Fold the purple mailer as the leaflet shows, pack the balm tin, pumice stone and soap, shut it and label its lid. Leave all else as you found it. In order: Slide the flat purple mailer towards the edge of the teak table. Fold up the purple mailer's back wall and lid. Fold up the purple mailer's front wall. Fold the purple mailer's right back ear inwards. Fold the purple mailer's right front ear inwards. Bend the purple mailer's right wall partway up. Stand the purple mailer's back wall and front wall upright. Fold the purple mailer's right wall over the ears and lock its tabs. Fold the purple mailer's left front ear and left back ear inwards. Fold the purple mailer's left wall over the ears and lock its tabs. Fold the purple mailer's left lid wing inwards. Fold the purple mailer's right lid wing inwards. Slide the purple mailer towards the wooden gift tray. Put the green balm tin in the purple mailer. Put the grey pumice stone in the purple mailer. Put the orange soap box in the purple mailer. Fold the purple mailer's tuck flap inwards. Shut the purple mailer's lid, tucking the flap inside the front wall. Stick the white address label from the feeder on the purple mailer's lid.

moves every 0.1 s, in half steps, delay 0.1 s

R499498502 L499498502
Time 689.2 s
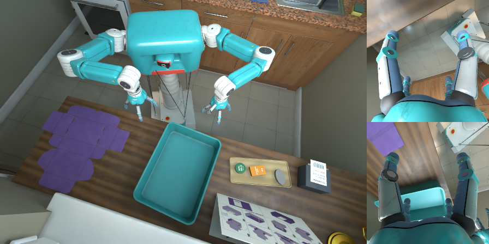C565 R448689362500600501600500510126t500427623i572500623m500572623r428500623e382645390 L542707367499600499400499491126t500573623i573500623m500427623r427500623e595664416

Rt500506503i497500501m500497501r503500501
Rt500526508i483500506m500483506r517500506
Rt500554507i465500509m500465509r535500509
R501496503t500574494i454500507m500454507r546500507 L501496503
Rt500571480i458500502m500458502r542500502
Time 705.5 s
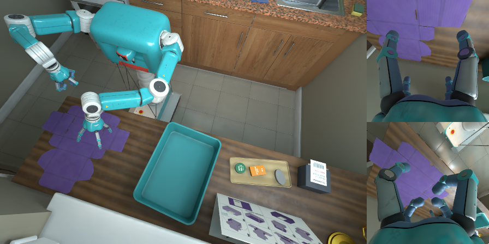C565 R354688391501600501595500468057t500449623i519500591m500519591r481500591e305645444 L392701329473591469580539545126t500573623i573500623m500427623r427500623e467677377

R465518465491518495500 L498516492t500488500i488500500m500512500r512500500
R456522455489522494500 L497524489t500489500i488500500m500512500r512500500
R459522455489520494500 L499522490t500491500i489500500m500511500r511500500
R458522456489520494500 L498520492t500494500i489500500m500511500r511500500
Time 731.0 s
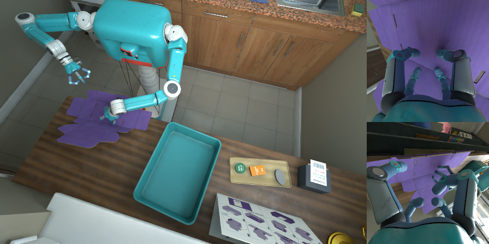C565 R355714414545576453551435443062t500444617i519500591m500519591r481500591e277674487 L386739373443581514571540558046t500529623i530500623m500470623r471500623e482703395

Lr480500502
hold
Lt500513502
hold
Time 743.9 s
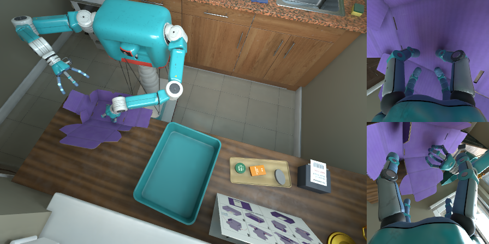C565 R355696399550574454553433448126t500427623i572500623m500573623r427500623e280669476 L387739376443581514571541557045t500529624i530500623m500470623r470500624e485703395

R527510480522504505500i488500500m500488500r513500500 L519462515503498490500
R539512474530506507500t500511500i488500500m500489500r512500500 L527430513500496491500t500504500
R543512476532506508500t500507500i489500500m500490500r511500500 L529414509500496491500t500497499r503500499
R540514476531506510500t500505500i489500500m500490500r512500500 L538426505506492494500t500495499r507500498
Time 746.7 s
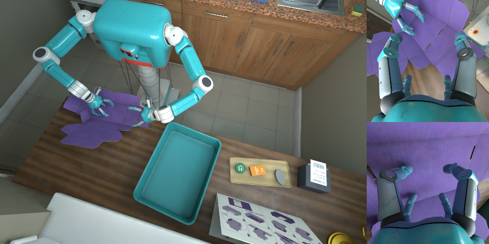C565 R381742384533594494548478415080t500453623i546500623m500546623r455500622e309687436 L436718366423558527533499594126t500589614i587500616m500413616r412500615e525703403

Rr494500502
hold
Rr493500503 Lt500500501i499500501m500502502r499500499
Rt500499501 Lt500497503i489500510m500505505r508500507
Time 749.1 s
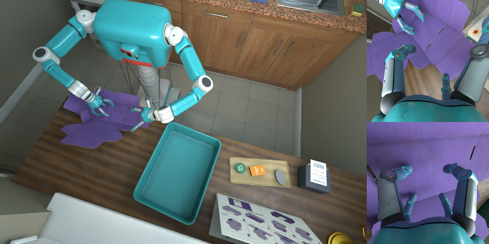C565 R381741385533594494548477415080t500453623i546500623m500546623r455500623e309687436 L436719365423558527533500594126t500598605i538500626m500402607r436500628e525703403

L493512492501502503500
Rr483500500 L488522484500502504500r496500499
L486526483502504505500
L485524482502504505500
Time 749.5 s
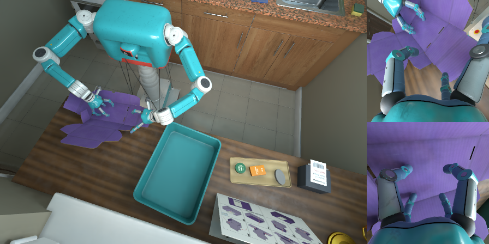C565 R381741385533594493548477415080t500453623i546500623m500546623r454500623e309687436 L435721364422557528534500594126t500598605i532500623m500402607r439500629e523705403

L486524481502504505500r498500499
Rr483500500 L486524481500504504500
Rr482500500 L485526482500504504500r499500499
L480526482502504505500r496500499
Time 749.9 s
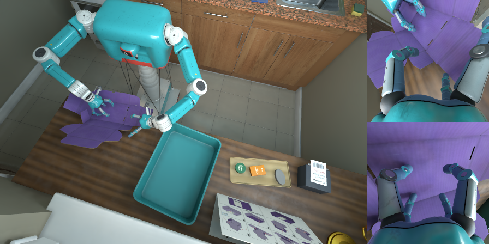C565 R381741385533594493548477415080t500453623i546500623m500546623r454500623e309687436 L432726360421553531537501593126t500598605i532500623m500402607r438500628e517708401

L469524485
L456518492501502503500
Rr482500500 L441514504501502503500m500499499r491500497
Rr482500500 L433508514r491500497
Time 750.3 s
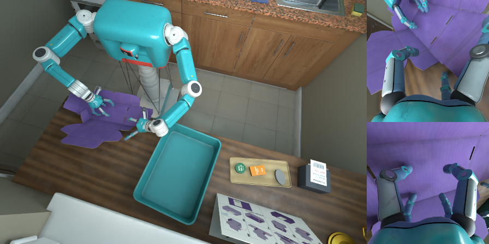C565 R381741385533594493548477415080t500453623i546500623m500546623r454500623e309687436 L426730357420551533539501592126t500598605i532500623m500402606r443500630e509709399

L434500521e472500494
L440492526
L444484531502498501500
L452476538500496500500
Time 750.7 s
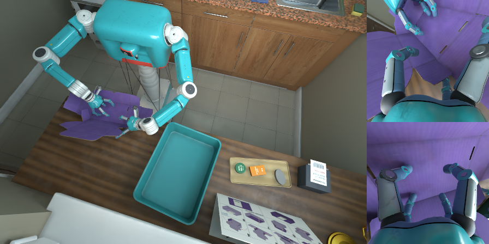C565 R381741385533594493548477415080t500453623i546500623m500546623r454500623e309687436 L413730361420550533539501592126t500598605i532500623m500401606r439500629e502709398

Rr481500500 L468466551499490497500r496500498
L481462567498486495500r500500499
L492474578495484493500r498500499
L494488581492484493500r497500498
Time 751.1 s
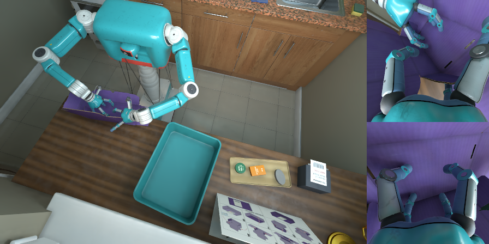C565 R381741385532594493548478415081t500453623i546500623m500546623r454500623e309687436 L407724370419553527532502595126t500598605i532500623m500401606r429500625e507709399

Rt500501500 L494498577488486493500r497500498
Rr481500500 L496506566483486493500
L495520538475488495500r498500498
L493528508473492499500r497500498
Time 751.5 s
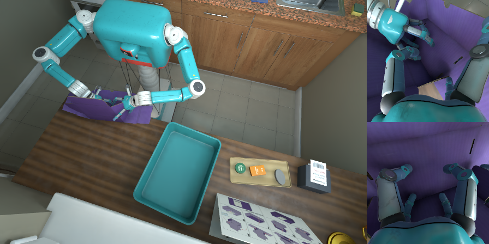C565 R381741384532594493548477415080t500453623i546500623m500546623r451500623e309687436 L406724385420558512521509597126t500598605i532500623m500401606r425500622e516708401

Rr485500500 L493526483486496497500r496500497
L496520470499498493500r496500497
Rr486500500 L499516465507498492500
Rr487500501 L500514470510500494500r493500495
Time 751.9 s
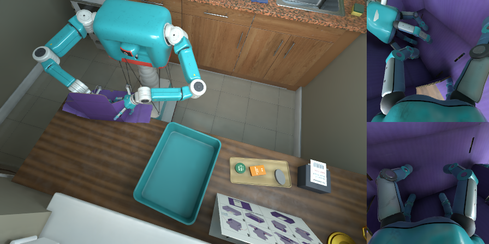C565 R381741385532594492548477416080t500453623i546500623m500546623r450500623e309687436 L405729383421562502517519597126t500598605i532500623m500401606r427500622e515708401

Rr488500501 L501510482
L500508491
Rr489500501
R499520502
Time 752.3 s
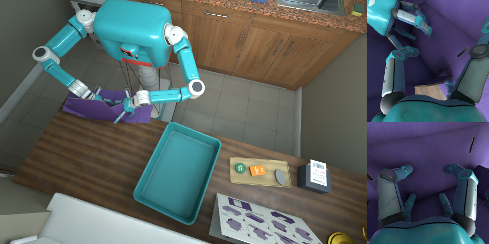C565 R381741385532594492548477416080t500453623i546500623m500546623r451500624e309687436 L405729380423563504518515597126t500598605i532500623m500401606r429500621e514708400

Rr489500500 Lt500494506m500503502r492500497
Rr490500500 Lt500482514m500506505r488500496
Lt500476516r487500495
Rr491500501 Lt500483511r484500493
Rr491500501 Lt500489505r482500491
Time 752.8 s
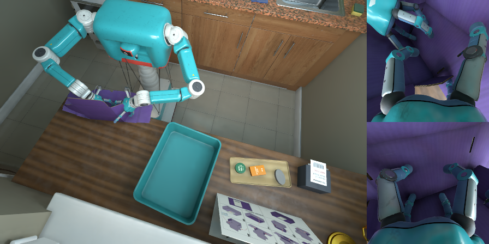C565 R381741385532594492548477416080t500453623i546500623m500546623r451500623e309687436 L405729380423563504518515597126t500580619i532500623m500409613r429500621e514708400

Rr492500501 Lt500493503
Lt500493502
Lt500492501
Rr493500501 Lt500492501
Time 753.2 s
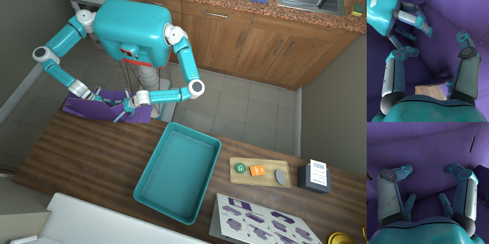C565 R381741385532594492548477416080t500453623i546500623m500546623r451500623e309687436 L405729380422563504518515597126t500571623i532500623m500410614r428500621e514708400

hold
hold
R501518503503500495500r494500501 L502512496
R501518503500500496500
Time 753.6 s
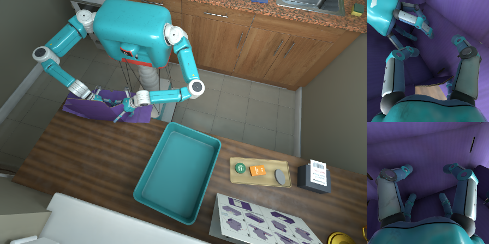C565 R381741384532594492548477416080t500453623i546500623m500546623r451500623e309687436 L405729380422563504518515597126t500563624i532500623m500410614r428500621e514708400

R500516500502502496500 L500514491500502500500
R497516496502504496500r495500501 L499514486500506500500
R497516494503506495500 L497514480500508500500t500492499m500499500r492500497
R496516491503508495500t500500501r495500501 L495514477500510500500r488500496
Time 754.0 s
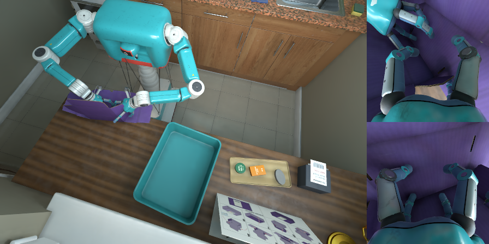C565 R381741384532594490547475415080t500453623i546500623m500546623r452500623e309687437 L405729380423563505519515597126t500563624i532500623m500410614r428500621e514708400

R495516488502510496500 L493514476500510500500t500492499r487500494
R494518485502510496500 L491512475499512502500t500496500r483500492
R493518484502510496500t500502501e500504500 L491512475499512502500r481500491
R493518484499510497500t500503500 L491512475502512501500r482500491e480500496
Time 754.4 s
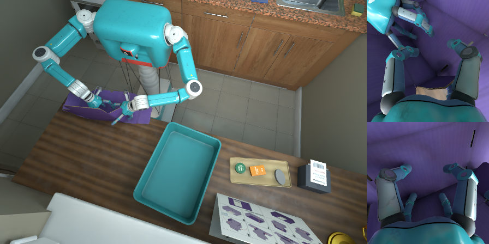C565 R380741382532594489540476411081t500452623i546500623m500546623r454500624e309686436 L404729375424564511526515595126t500554623i532500623m500410614r428500621e509707398

R493518487499508497500t500502500r492500500 L494514478502510501500
R494518490499508497500 L494514481501510503500
R497516494 L494514485501508503500
R497516496502504496500r492500500 L494514490502506501500
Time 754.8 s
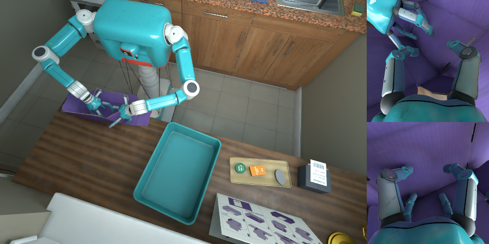C565 R379741380531594486534476409078t500455623i546500623m500546623r454500623e309686436 L403729371424564516532515593126t500553624i532500623m500410614r427500620e506706397

R497516501t500499501 L497514496
R499516506 L499514502
Rt500499501 L500514504
Rt500498501
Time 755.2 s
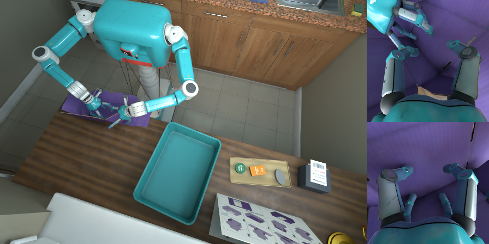C565 R379741380531594486533476409078t500455623i546500623m500546623r452500623e309686436 L403729371425564517533515593126t500553624i532500623m500410613r427500620e505706397

Rr494500501
Rt500496500 L499514502502502501500
R500514504t500502500i496500500m500496500r501500501
R497502510501496494500i495500500r504500500
R493490517501490487500m500496500r505500500 Lr494500498
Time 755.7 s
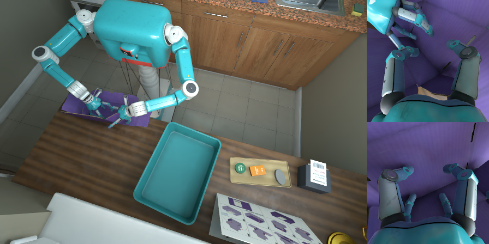C565 R379741380531594486533476409077t500456623i546500623m500546623r452500623e309686436 L403729371425564516533516593126t500553624i532500623m500410613r427500620e506706397

R487484525499484481500r505500500 Lr490500497
R483486527498480478500t500507499i490500499m500490499r509500500 Lr489500495
R486500522500484484500t500520495i473500493m500472493r526500494 Lr486500494
R490514515500488488500t500499500i501500500m500501500r501500500 Lr482500490
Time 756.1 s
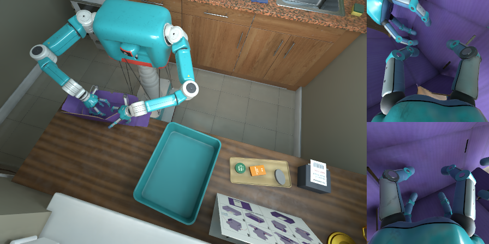C565 R376739385544589490541470414064t500461623i538500623m500538623r459500623e302689443 L403729371425564516533516593126t500553624i532500623m500410613r428500621e506706397

R495524509m500508501 Lr483500491
R498528504
R499524502r491500502
R499524502503500499500t500491502r490500502
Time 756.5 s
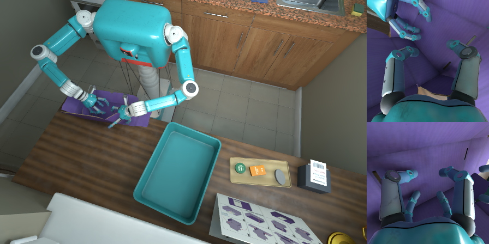C565 R376742387548587491543468416062t500465622i540500623m500540623r466500621e301691444 L403729371425564516533516593126t500553624i532500623m500409613r427500620e505706397

Rt500490502r488500502
Rt500488502r486500502
Rt500487502r484500502
Rt500486502r483500502 Lt500504500m500497498r506500503
Rt500484502r481500502 Lt500516499m500491492r517500504
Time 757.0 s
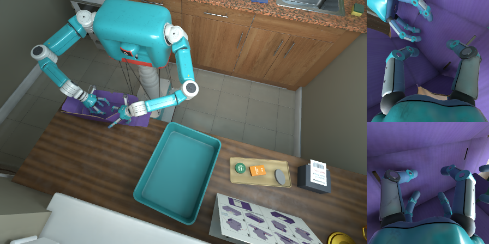C565 R376742387548587492543468416063t500465621i541500623m500541623r466500621e301691444 L403729371425564516533516593126t500553624i532500623m500409613r427500620e505706397

Rt500483502r479500502 Lt500523495m500487488
Rt500482502r478500502 Lt500526490r513500503
Rt500481502r476500502 Lt500522489r509500502
Rt500480502r475500502 Lt500517491m500499499r509500501
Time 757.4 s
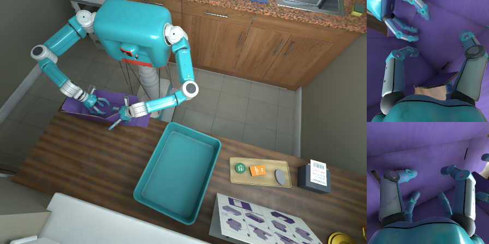C565 R376741386548587492543468416065t500464622i541500623m500541623r465500621e301691444 L403731371425564517534515593126t500579618i532500623m500399604r440500623e505707397

Rt500479502r474500502 Lt500514491m500502502r510500501
Rt500479502r473500501 Lt500511493r511500501
Rt500479501r472500501 Lm500503503r512500501
Rt500479501r472500500
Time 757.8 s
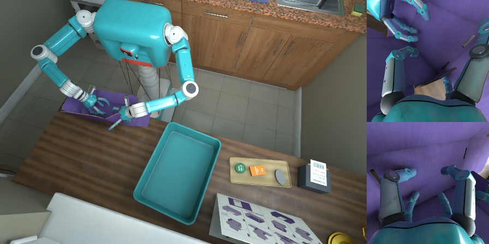C565 R376741386548587491543468416067t500461623i541500623m500541623r463500623e301691444 L403731371425564517534515593126t500597606i532500623m500401605r445500624e505707398

Rt500478500r471500499
Rr470500499
Rr470500499
Rr470500499
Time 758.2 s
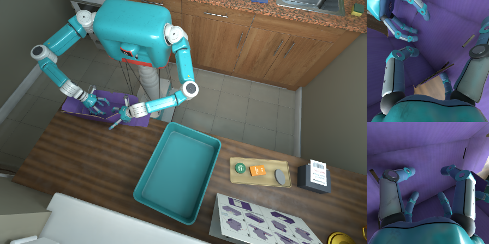C565 R376741386548587491543468416069t500459623i541500623m500541623r461500623e301691444 L403731371425563517534515593126t500598606i532500623m500402606r448500624e505707398

Rr470500499
Rt500481500r469500498
Rt500482500r469500498 L496484507504496502500
Rr468500498 L495468513505492503500
Rt500483500 L493462526509484505500
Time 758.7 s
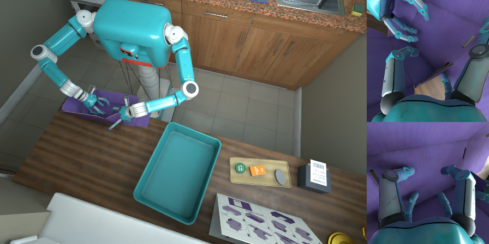C565 R376741386548587491543468416070t500458623i541500623m500541623r461500623e301691444 L403730372424563517533514593126t500598606i532500623m500402606r448500624e506707398

L490466538514476508500
Rt500484500r467500497 L495478547512480507500
Rt500485501 L502488547505490503500m500502502
L507494545499498502500m500503503
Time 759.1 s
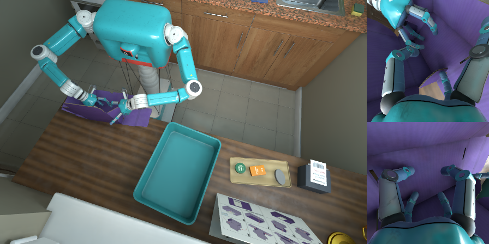C565 R376741386548587491543467416071t500458623i541500623m500541623r461500623e301691444 L402724380419558510518508598126t500598606i532500623m500402606r452500625e512706399

Rt500486501r467500497 L509498542496504503500
Rr467500497 L508498527m500505504
Rt500489500 L500498512m500507506
Rt500493500 Lm500507506
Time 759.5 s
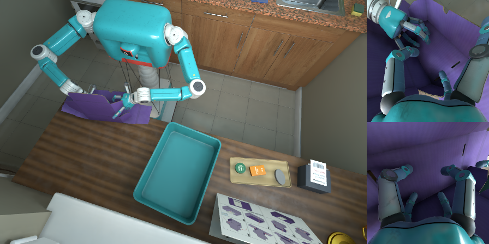C565 R376740386548587492544468416075t500453623i541500623m500541623r456500623e301691444 L404724387419557510519509598126t500598606i532500623m500402607r454500625e516707401

Rt500495500r472500497
Rt500496500 Lm500506506
R494536503498506499500t500497501r473500498 Lm500507506
R494538503494510499500t500498501 Lm500506505
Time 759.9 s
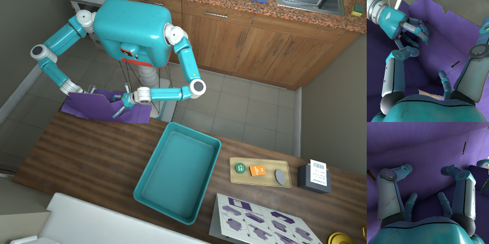C565 R376740386548587491543467416076t500453623i541500623m500541623r456500623e301690444 L404724387419557510518509598126t500598606i532500623m500403608r454500625e516707401

R494540503494508499500t500500501r474500498 L497500505499502497500m500505504
Rt500501501r476500497 L498502508498500499500m500503503
R496542500499504497500t500502502r478500498 L499504513496498498500m500502502
Rt500503502r480500498 L502506522494496499500m500498498e512494502
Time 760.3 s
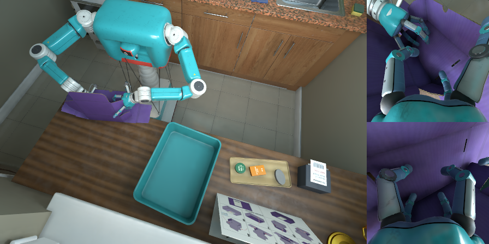C565 R376740387547587486541465416075t500453623i541500623m500541623r453500624e300690445 L405724387418557509517510598126t500598606i532500623m500404609r454500625e517707401

Rt500504502r481500498 L505510521489496499500m500497497
L507514517486498501500
R496542500t500505501r485500499 L504512509490500501500t500500499
Rt500505501r488500500
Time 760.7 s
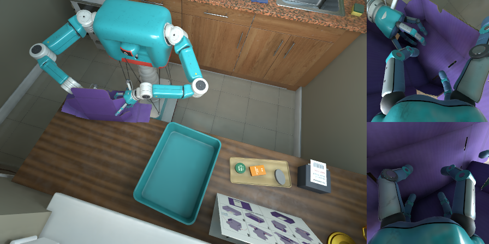C565 R376740387546588486540465415074t500454623i541500623m500541623r450500623e300690445 L406726391418557502514517597126t500598606i532500623m500400605r454500625e520707402

Rt500506501r490500500
Rr491500501
Rr493500501
R499500497500500500500t500503500r494500501 L499500497500500500500
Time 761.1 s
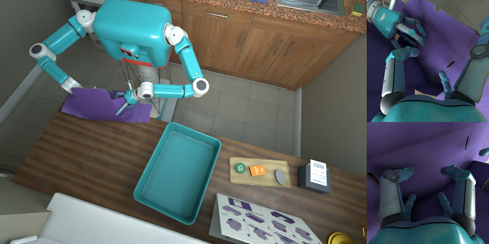C565 R376740387546588484540464416069t500459624i541500623m500541623r451500623e299690445 L406726392418557501514519597126t500597606i532500623m500399604r454500625e521708403

Rr495500502 Lm500502502
R502500496500500496500t500499500r496500501 Lm500503503
Rt500498499r505500500
R501504503t500497499r507500500 Lm500500499
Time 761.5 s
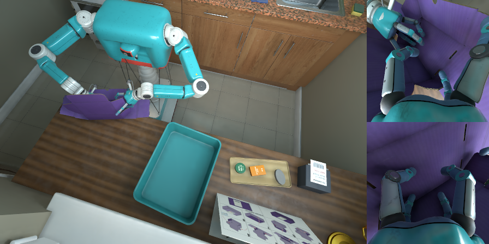C565 R375740386545588485540465416067t500461624i541500623m500541623r448500624e300689445 L406726391417556501514519597126t500597606i532500623m500402607r454500625e521708403

Rr508500500 Lm500498497
R504508502502500496500t500499500r508500500 L499500502
R508518502501500494500r507500500 L499502502499500497500m500496496
R508524502501500494500 L499504502
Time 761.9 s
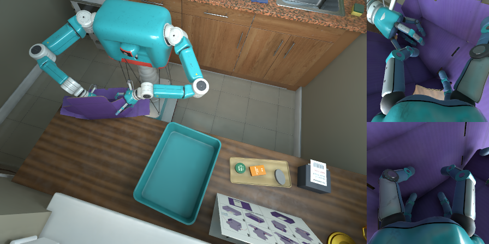C565 R376740386546587485540464415069t500459623i541500623m500541623r456500623e299691445 L406726391417557501514519597126t500597606i532500623m500404608r454500625e521708403

Rr504500500
Rt500498501 Lm500498498
hold
Rt500497502r501500500
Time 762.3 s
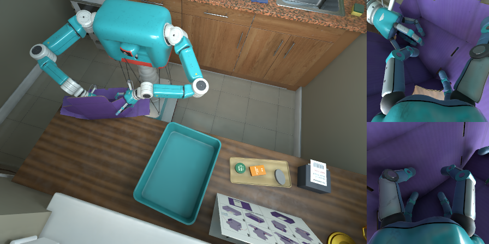C565 R376741386547587485539464415068t500461622i541500623m500541623r460500623e299691445 L406727391418557501514519597126t500597606i532500623m500401606r454500625e520708403

Rt500496502r500500501 L500498504503496499500
Rr499500500 L500498512504488500500
Rt500495502 L500498521504482500500
Rt500494502r498500500 L497498526505480498500
